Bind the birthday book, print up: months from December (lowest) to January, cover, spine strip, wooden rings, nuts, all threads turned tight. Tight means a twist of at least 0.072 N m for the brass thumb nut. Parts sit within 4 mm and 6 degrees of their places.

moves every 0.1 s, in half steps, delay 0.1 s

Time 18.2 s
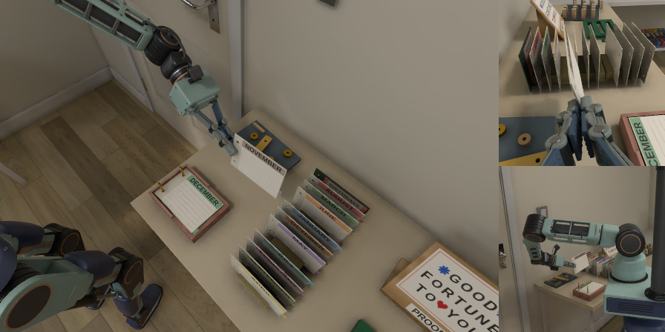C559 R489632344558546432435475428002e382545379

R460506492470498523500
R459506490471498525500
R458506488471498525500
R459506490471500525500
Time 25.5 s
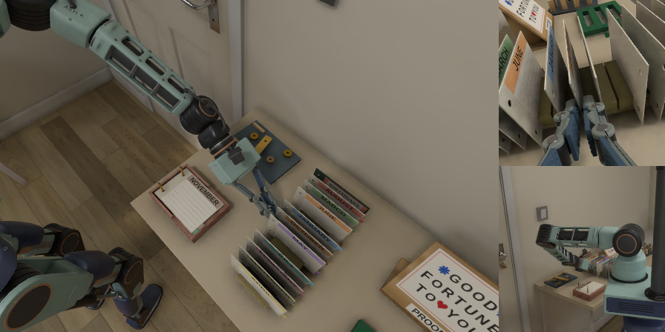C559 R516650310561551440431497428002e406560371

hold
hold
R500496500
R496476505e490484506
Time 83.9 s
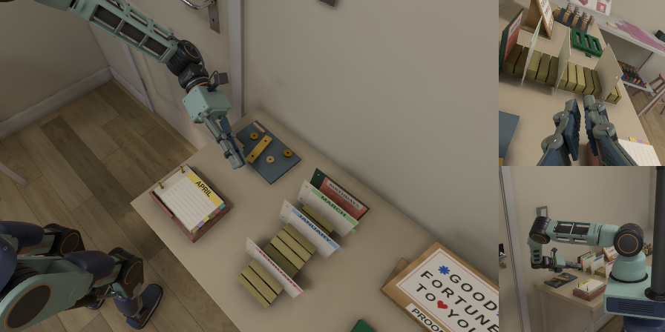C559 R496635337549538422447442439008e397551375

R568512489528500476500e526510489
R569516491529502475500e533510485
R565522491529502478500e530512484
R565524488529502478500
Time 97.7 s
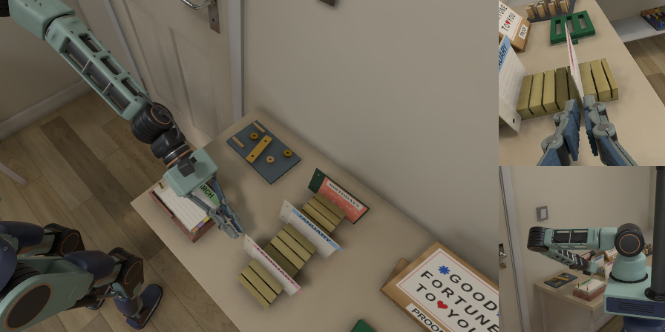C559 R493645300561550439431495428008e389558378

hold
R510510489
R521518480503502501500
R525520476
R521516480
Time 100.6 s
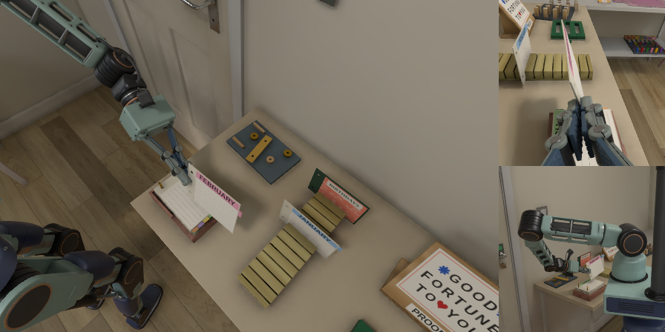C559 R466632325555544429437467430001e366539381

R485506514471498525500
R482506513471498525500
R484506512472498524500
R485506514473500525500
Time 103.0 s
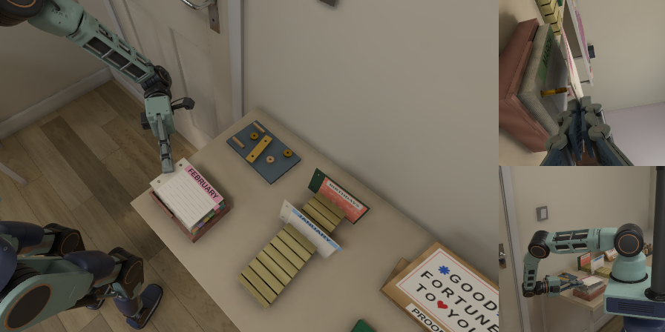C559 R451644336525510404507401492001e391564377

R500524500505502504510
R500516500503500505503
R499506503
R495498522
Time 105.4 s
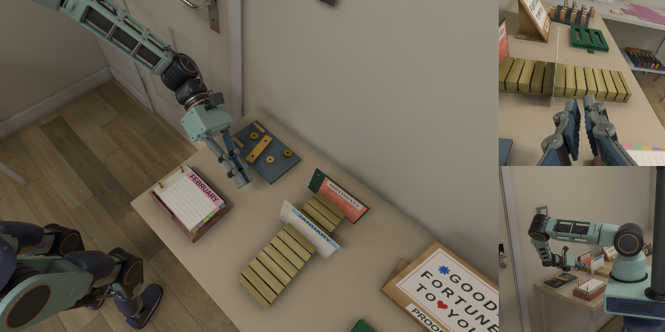C559 R498638326553543427439460432008e395548376

R555524479529502478500
R553526480529504478500
R550524482528504481500
R538520486522502487500
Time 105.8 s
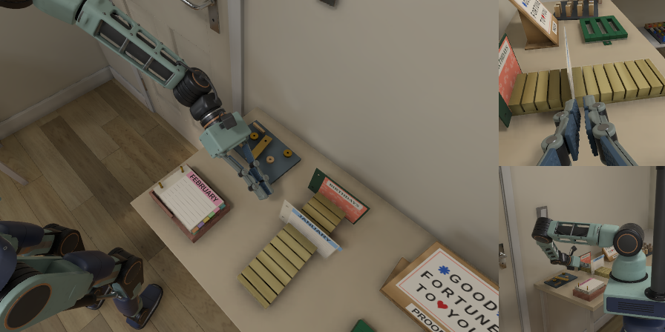C559 R510643321559549435432486428008e401552373

R526514489515502491500
R514508496509500495500
hold
R500500500
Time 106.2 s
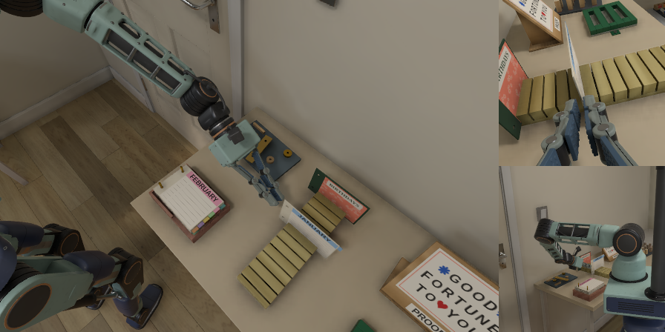C559 R515646319561551440431498428008e405554371

hold
R501502497
R508508490
R516516481499500498500
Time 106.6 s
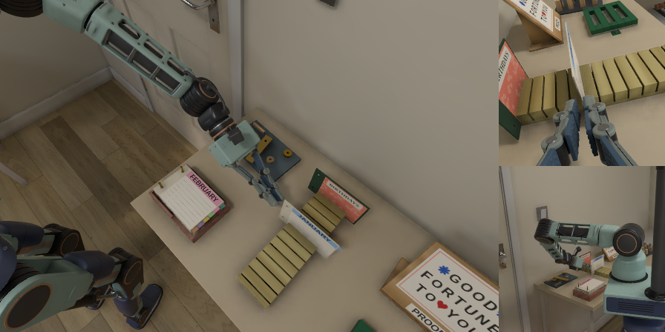C559 R516646319561551440431498428008e405555371

R522518478
R518518480
R512510488
hold
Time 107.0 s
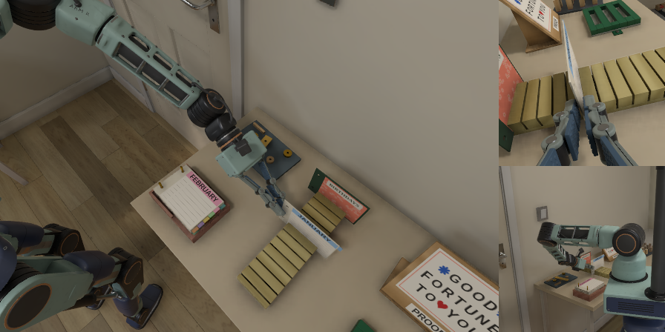C559 R520650314561551439431498428008e409559369

hold
R500500500500500500492
hold
hold
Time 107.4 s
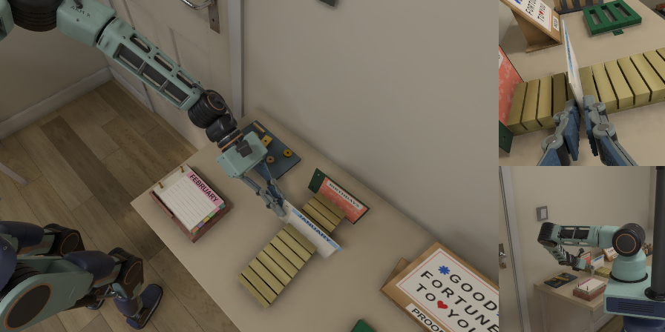C559 R520650314561551439431498428006e409559369

hold
hold
hold
R500496500
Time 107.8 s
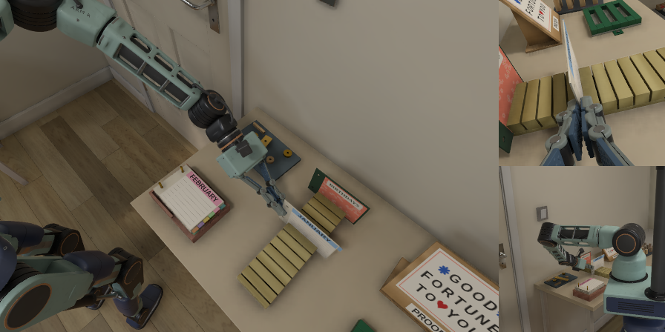C559 R520650314561551439431498428002e409559369

R495476503
R487456513
R463450536498500501500
R441458557497500502500
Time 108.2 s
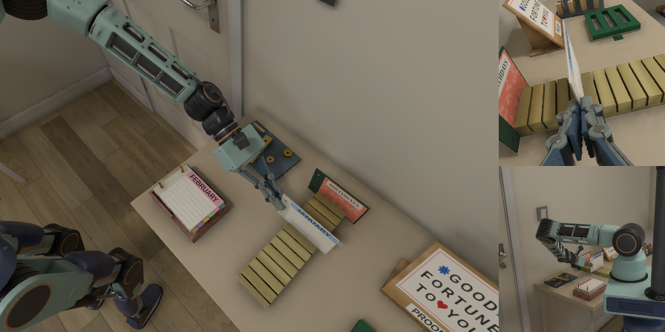C559 R518643316561551440431498428002e407555370

R426464571494500501500e426468533
R422470573494502501500e426474528
R422472573495502503500e429468522
R422474568493500504500
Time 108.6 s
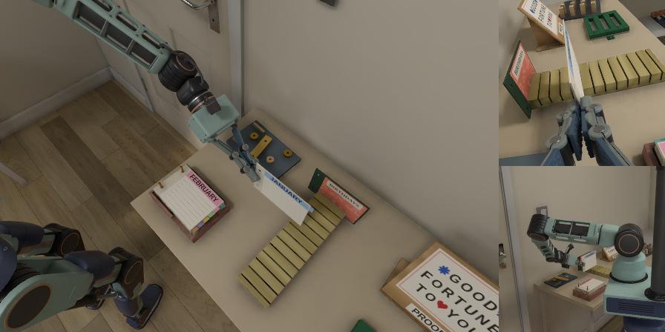C559 R502636332561550438431494427002e392547377

R430482550483498510500
R439492530475498517500
R451500511470498520500
R458504500470496523500
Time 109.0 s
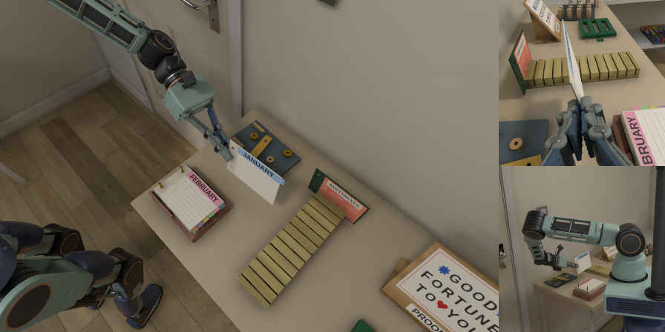C559 R487632341558546433434478428002e381542379

R462506495468496524500
R464506494470498523500
R464506494471500525500
R464506494472500527500
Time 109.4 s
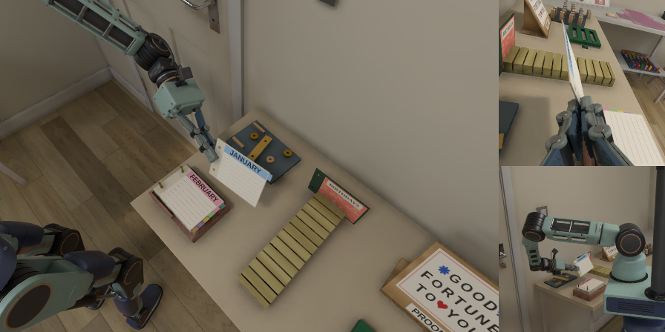C559 R478633340552539424442451435002e381543379

R464506494472500527500
R464506494472500527500
R462506495473500525500
R462506495474502527500e503518501
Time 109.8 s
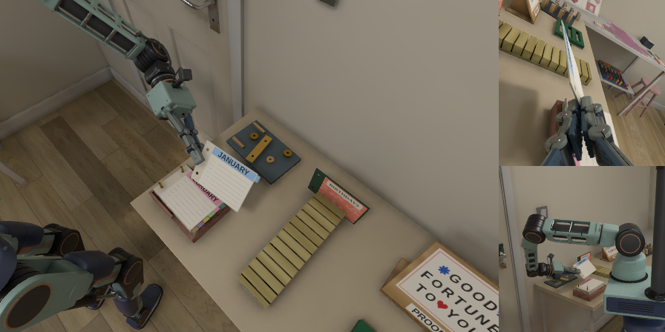C559 R470635339545532417455427448002e383546379

R464506494474502527500
R464506494474502527500
R463504497475504529500
R462506495476506531500
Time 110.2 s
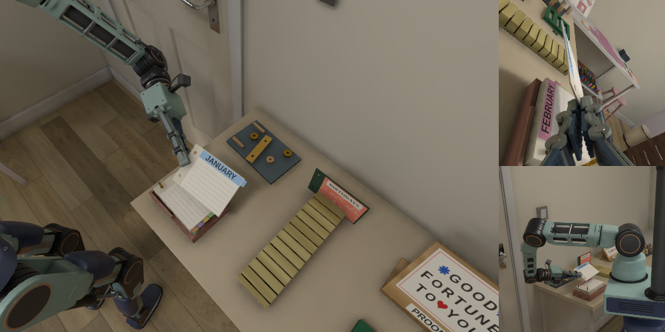C559 R462636338539524411472411464002e384550379

R464508494478506530500
R466508495478506530500
R470514497480506529500
R477522497481506526500
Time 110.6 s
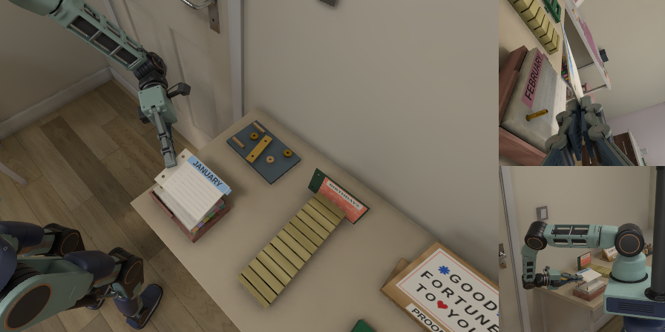C559 R454638337530516406493402481002e387554379

R487528498483504522500
R496530498489504516500
R499520498496502509500
R500506500499500503500
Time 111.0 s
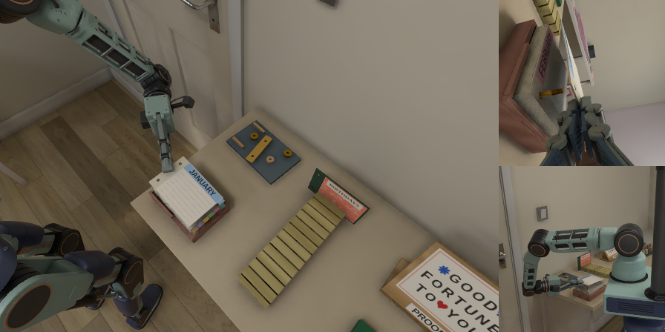C559 R451643336525510404507401491002e391563377

hold
hold
R502504499
R502508499
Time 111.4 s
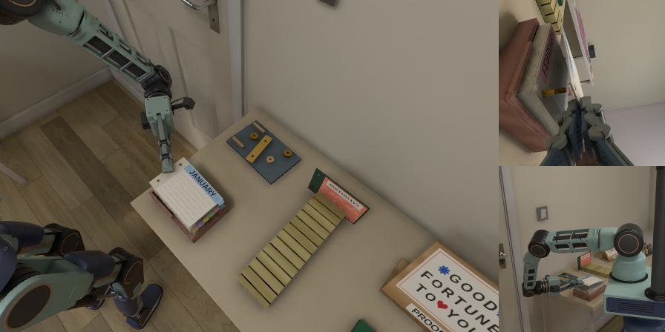C559 R451644336525510404508401491002e392564377

R500516500504500502500
R500520500505500504510
R500514500502500503503
R499504503501500502500
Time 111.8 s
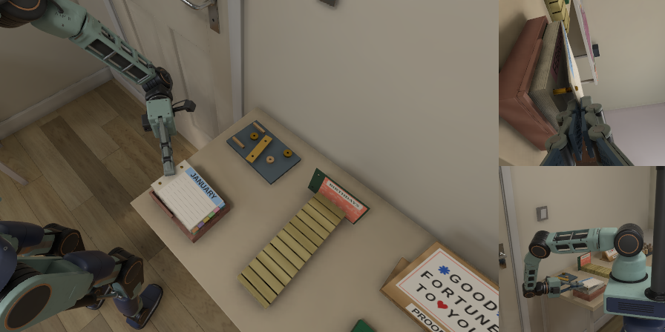C559 R451647336525513404509401489005e393565376

R495496522
R487490541502500499500
R488468542505498490500
R495444531514496480500e464442517
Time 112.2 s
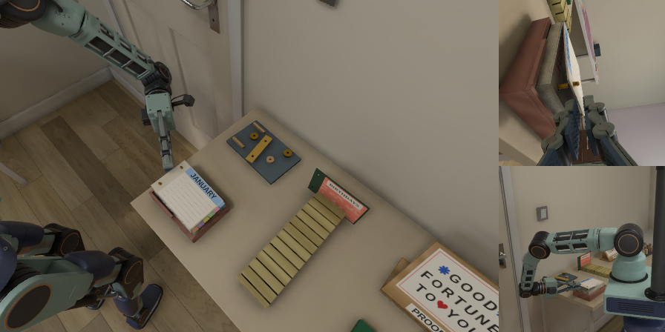C559 R450645342525514404508401488008e392565377

R520446514518496472500e472438512
R546464503519496470500
R568484496519496470500
R576492494522496470500
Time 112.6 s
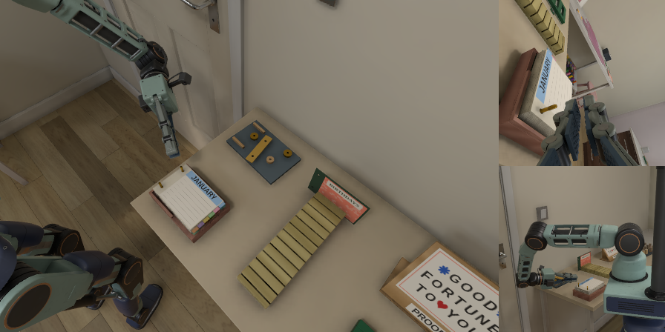C559 R456636345532520407489404475008e387554379

R579498495522496470500
R581500495522496470500
R581500495523496472500
R580500496525496471500
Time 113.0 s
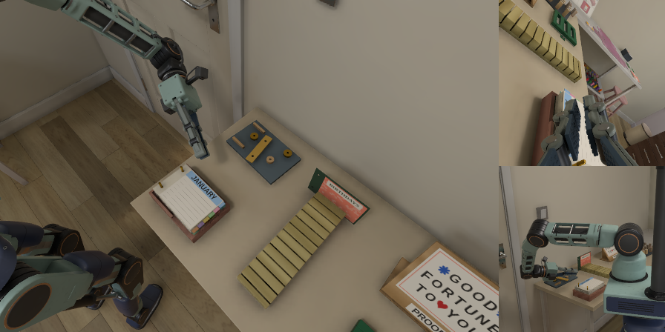C559 R474635344539527412469414460008e392553377

R581500495525496471500
R581500495526498473500e521506492
R580500494527500475500e524506490
R579502495527498475500e528500488
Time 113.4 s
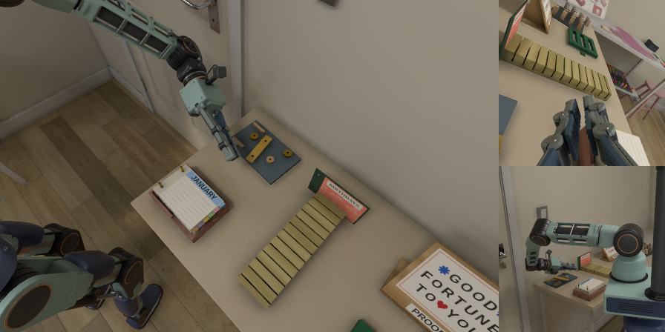C559 R492635342546534418452432444008e397553375

R577506496527498475500e529504487
R575510497527500475500
R575514497528502476500
R575516497529502475500
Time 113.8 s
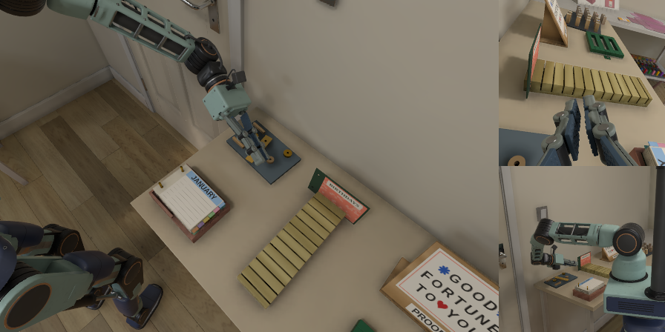C559 R509637341553541425441455433008e404555372

R572522496530502477500
R571524497529502478500
R570526495529502478500
R566526497530502480500
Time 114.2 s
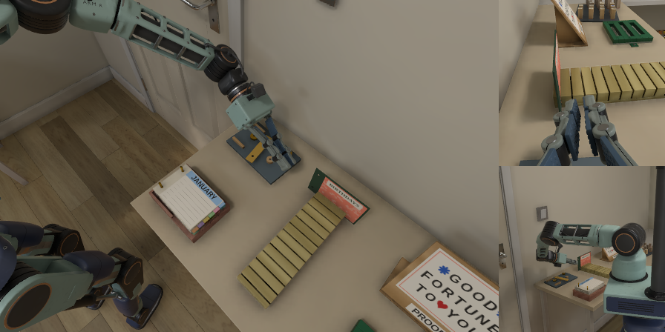C559 R525641340558546433433481428008e413559366

R553522498526502484500
R537516499517500490500
R518508499509500495500
R505502501
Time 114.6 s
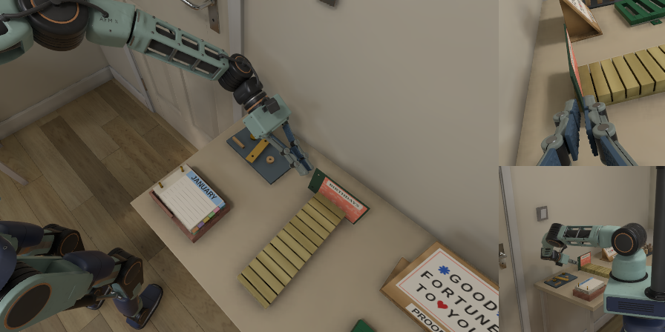C559 R535646340562551440430500428008e420564360

hold
hold
R510508489
R519516481
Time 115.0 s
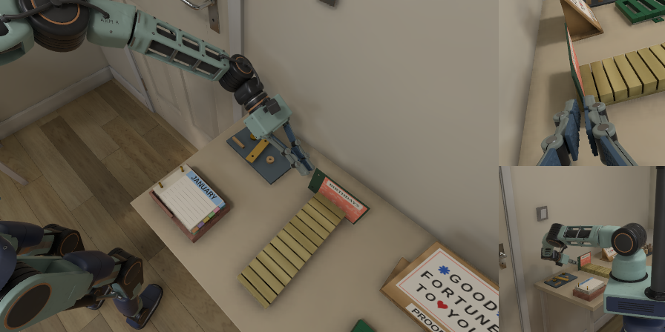C559 R535646340562551440430501428008e420564360

R522520475
R520516479500498500500
R512510488
hold
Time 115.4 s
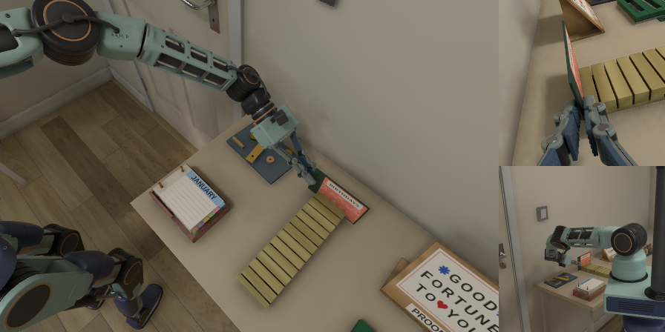C559 R540649335562551440431501428008e424568356

R500500500
R500500500500500500492
hold
R500500500
hold
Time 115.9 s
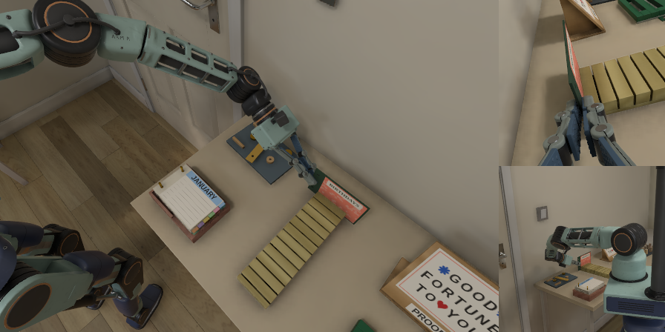C559 R540650335562551441431501428003e424568355

hold
hold
R500496500
R496476505
